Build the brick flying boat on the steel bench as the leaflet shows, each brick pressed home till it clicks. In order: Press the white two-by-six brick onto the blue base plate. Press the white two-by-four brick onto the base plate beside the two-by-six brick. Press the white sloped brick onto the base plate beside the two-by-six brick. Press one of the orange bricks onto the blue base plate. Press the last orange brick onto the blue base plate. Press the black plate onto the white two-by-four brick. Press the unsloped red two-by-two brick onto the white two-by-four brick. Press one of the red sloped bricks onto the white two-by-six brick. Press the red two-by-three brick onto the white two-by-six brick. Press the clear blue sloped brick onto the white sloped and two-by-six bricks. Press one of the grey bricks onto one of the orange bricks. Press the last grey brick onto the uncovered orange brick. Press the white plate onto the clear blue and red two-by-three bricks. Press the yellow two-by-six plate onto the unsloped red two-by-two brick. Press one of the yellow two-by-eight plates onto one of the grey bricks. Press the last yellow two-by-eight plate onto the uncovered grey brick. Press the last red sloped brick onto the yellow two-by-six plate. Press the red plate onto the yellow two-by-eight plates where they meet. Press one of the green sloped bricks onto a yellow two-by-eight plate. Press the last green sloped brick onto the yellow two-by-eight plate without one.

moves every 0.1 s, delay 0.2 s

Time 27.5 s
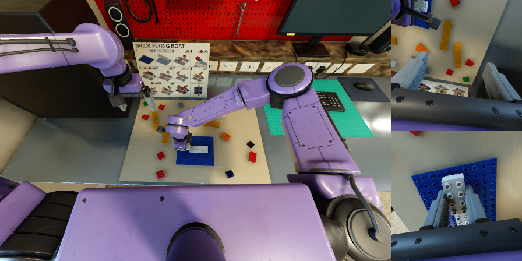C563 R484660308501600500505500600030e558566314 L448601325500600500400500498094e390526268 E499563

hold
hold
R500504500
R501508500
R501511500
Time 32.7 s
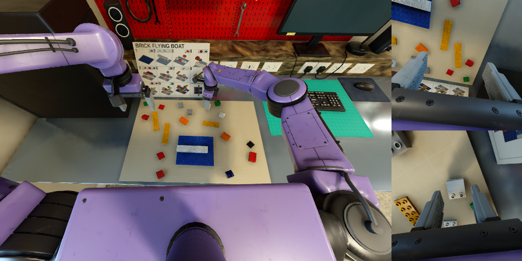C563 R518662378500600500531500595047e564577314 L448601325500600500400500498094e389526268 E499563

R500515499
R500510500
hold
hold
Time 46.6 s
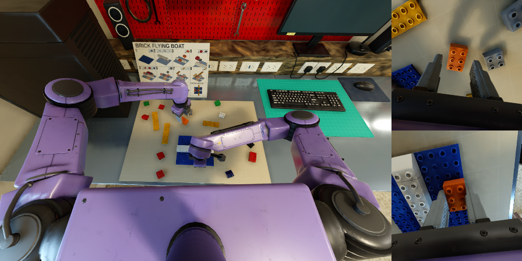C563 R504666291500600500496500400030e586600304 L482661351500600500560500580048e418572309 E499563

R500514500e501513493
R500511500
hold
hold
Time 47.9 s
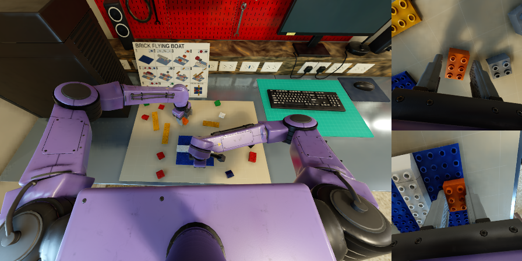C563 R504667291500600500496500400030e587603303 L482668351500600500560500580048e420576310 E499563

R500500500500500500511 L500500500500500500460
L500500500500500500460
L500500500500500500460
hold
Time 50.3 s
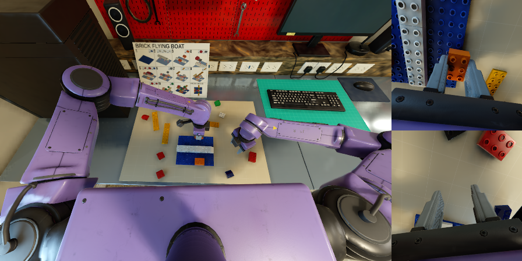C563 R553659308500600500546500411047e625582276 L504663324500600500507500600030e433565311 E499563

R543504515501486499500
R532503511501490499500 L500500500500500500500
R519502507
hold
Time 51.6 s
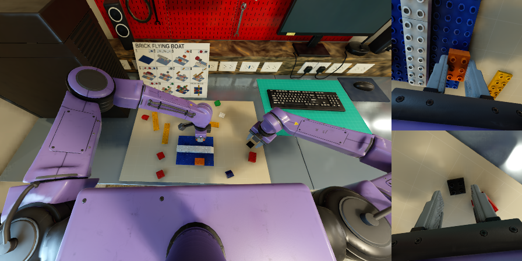C563 R574661315500600500565500424047e631578261 L506665323500600500504500600030e435566312 E499563

L500507500
L500510500
L500514500e503513501
L500514500
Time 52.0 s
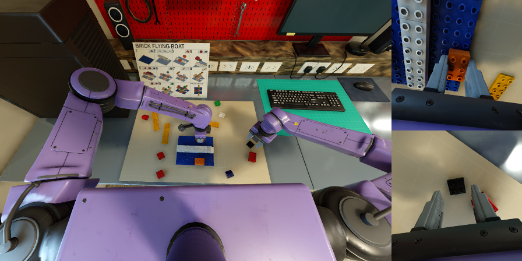C563 R574661315500600500565500424047e631578261 L506667323500600500504500600030e435567312 E499563

L500512500
hold
hold
R500509502 L500506500
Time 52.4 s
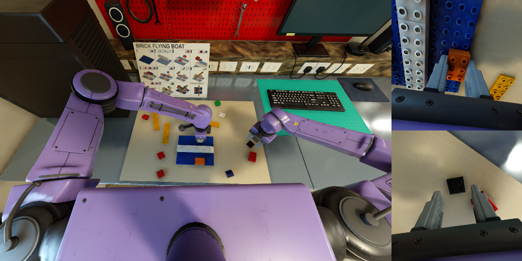C563 R574661315500600500565500424047e631578262 L506667324500600500504500600030e436568313 E499563

R500516502 L500501500
R500523502 L500500500
R500524501
R501519500
R500512500
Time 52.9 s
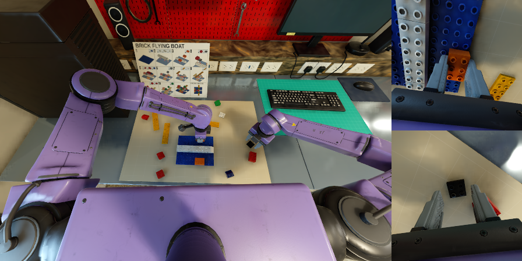C563 R573665315500600500565500424047e631578262 L506667323500600500504500600030e435567312 E499563

hold
hold
hold
R500500500500500500460 L500500499500500500510
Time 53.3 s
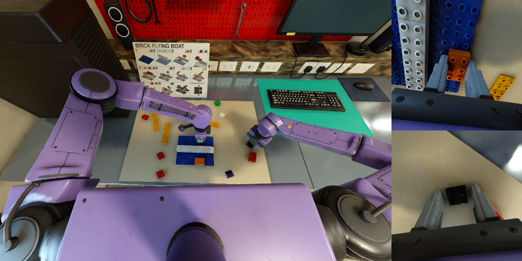C563 R573670315500600500565500424047e630580264 L506667323500600500504500600030e435567312 E499563

R500500500500500500460
R500500500500500500469
L500500500
hold
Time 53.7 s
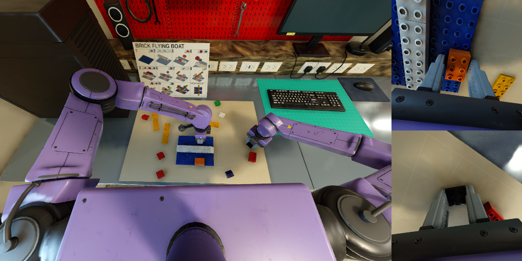C563 R573670315500600500565500424031e630580264 L506667323500600500504500600040e435567312 E499563

hold
R500489500 L499490500
R498479499 L497479501500502500500
R491469499500503500500 L486472507500510500500e480485497
R480467498500506500500 L471471513500520500500e466488495
R462471497500510500500e493502519 L455477519500531500500e452495492
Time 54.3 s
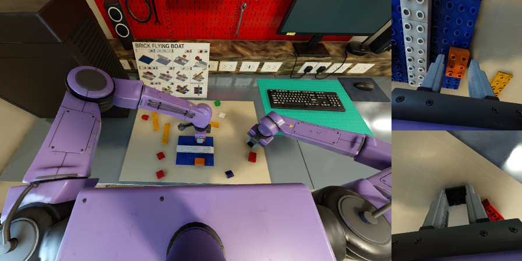C563 R573666315500600500564500424031e630579263 L505664323500600500505500600040e434566311 E499563

R445478496500514500500e486507536 L442484525500537500503e444501489
R432487494499516500500e477512550 L435491528500541501500e442506485
R427493494500518500500e469514557 L433496529500542501500e444510482
R425497493500518500500e462517560 L433498529500543501500e446511480
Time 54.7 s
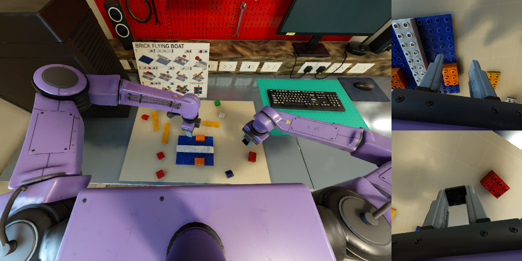C563 R561658314500600500555500417031e629579267 L491656329501600500537499593043e421563310 E499563

R425499492500518500500 L432499528500543501500e451512477
R424500492500518500500 L432500528500543500500
R424500492500518501500 L432500529500543500500
R424500493500518501500 L432500529500544500500
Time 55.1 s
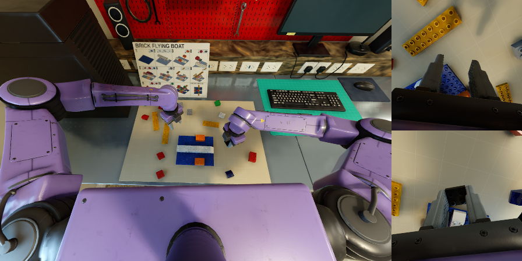C563 R537656312501600500538500407031e618583286 L470655338500600500575500566043e404566303 E499563

R424500493500518501500 L432500529500544501500e470511477
R425501493500518501500 L433501528500543501500e474513479
R427502492501518500500 L434503528500542501500e478513482
R433505493501516500500 L439507525500539500500
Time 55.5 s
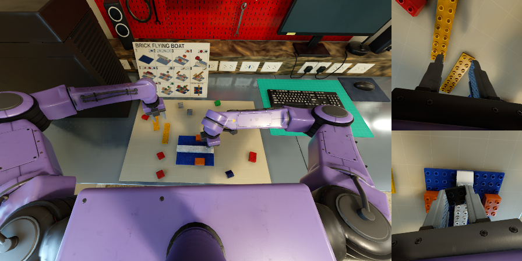C563 R513656310501600500518499402031e599590302 L448655348500600500597500524043e392569295 E499563

R442508494501514501500 L447511522500535500500
R458510496500510501500 L461514517501527500500
R474511498500507501500 L475516511501518500500
R488509499 L488511506501510501500
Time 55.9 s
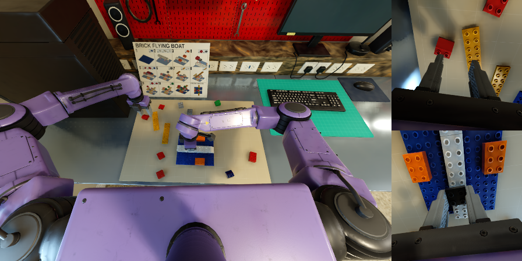C563 R492658308501600500501500400031e578595309 L429658356501600499598499482043e387573290 E499563

hold
L499502501
L500501500500500500500
hold
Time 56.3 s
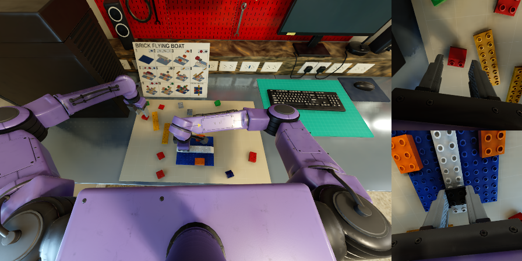C563 R487661307500600500496500400031e571598309 L424661358500600500595500470043e386576290 E499563

hold
R500502501
R501503502
R501505501
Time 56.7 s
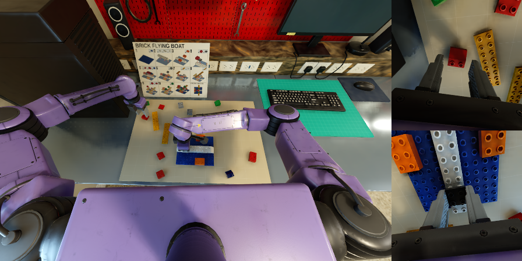C563 R487661307500600500496500400031e571598309 L424661358500600500595500470043e386576290 E499563

R500505501
R500506500
R500507500
R500510500
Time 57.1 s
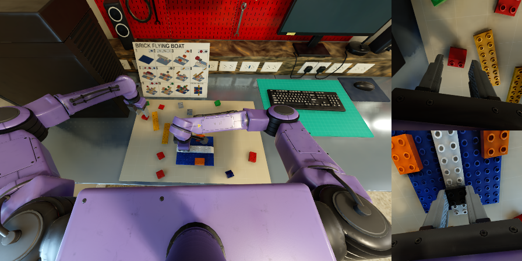C563 R487662308500600500496500400031e571599309 L424661358500600500595500470043e386576290 E499563

R500513500
R501513500
hold
hold
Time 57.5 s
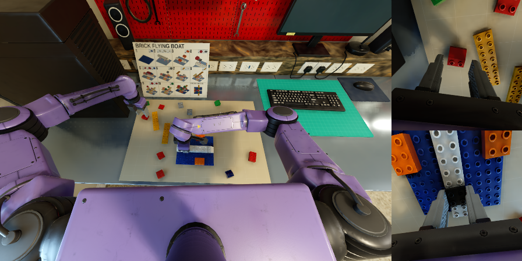C563 R487664308500600500496500400031e570600309 L424661358500600500595500470043e386576290 E499563

hold
R501505500
R501501500
R501500500
R500500500500500500510
L500499500
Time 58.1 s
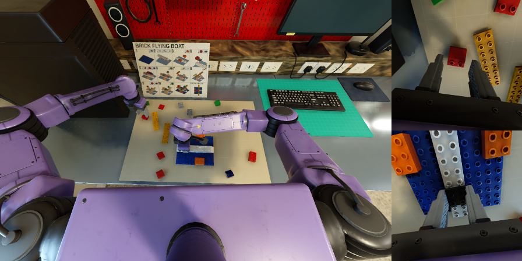C563 R487664308500600500496500400031e571600309 L424661358500600500595500470043e386576290 E499563

hold
hold
R500498499
R500489499
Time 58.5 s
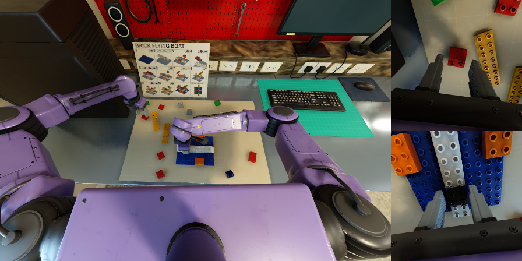C563 R487664308500600500496500400041e571600309 L424661358500600500595500470043e386576290 E499563

R498480497500499500500
R490476489500494500500
R479478478500489500507
R466487465500483500500
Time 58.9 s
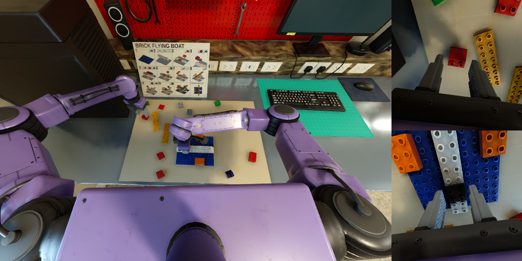C563 R487660307500600500497500400041e571599309 L424661358500600500595500470043e386576290 E499563

R457496455500479500500
R452505449500477500500
R451510448500476500500
R454512451500478500500
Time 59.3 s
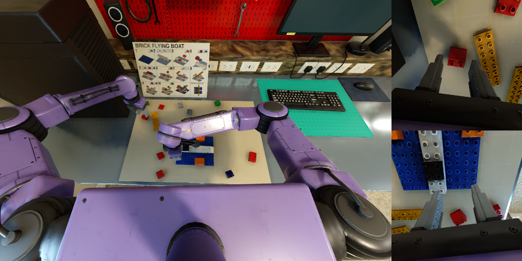C563 R476656296500600500515500401048e561596311 L424661358500600500595500470043e386576290 E499563

R459511456500480500500
R467509465500484501500
R476507474499488501500
R486504485
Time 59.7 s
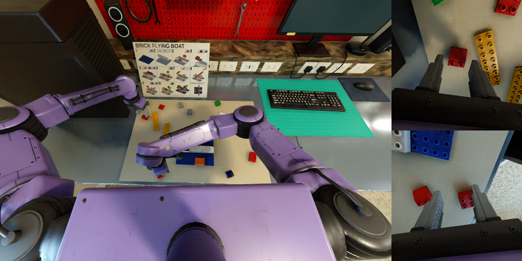C563 R462660281501600500539500408048e543598308 L424661358500600500595500470043e386576290 E499563

hold
R498501498500499500500
R500500500
hold
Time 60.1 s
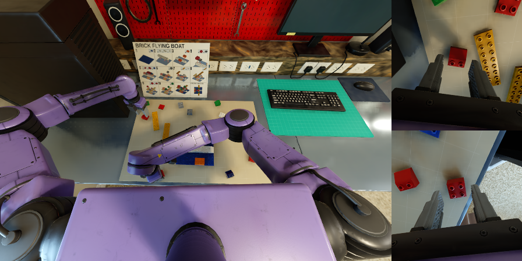C563 R457661276500600500546500411048e536599305 L424661358500600500595500470043e386576290 E499563

hold
R500506500
R500513500500501500500
R500519499
R500519499
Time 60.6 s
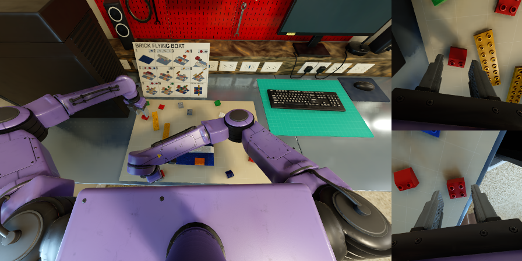C563 R457662276500600500546500411048e535599305 L424661358500600500595500470043e386576290 E499563

R500515500
R500510500
hold
hold
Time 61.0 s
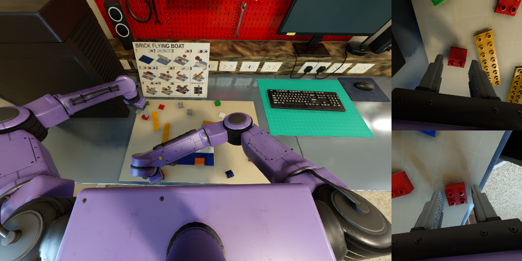C563 R457668276500600500545500411048e535602303 L424661358500600500595500470043e386576290 E499563

hold
R500500500500500500460
R500500500500500500460
R500500500500500500463
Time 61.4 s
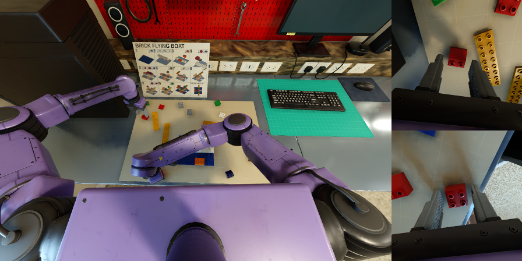C563 R457669276500600500545500411048e535603303 L424661358500600500595500470043e386576290 E499563

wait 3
R503492503500495500500
R506484508500489500500
R514476520500478500500
R522474532500468500500
